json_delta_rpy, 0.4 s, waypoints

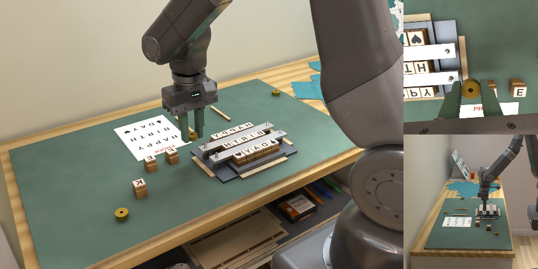R 478 100 99, 0 0 -100, -3 100 0, 25. Base. Camera -143 423 528, 74 -42 -52, -51 -86 -3

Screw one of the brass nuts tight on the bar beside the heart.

{"arm": {"position": {"x": -45.2, "y": -35.6, "z": -12.2}, "rotation": {"roll": -0.1, "pitch": 0.1, "yaw": 5.2}, "grip": 0.00}}
